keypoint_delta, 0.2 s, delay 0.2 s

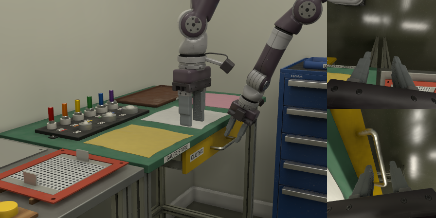R 245 466 1519, -33 93 19, 80 38 -47, 35. L 67 272 1031, 1 100 0, -60 1 -80, 44. Base. Camera 1262, 0 23 97, 100 1 0

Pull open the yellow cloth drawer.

R497509502 L500500500499500500499500500 B500500500
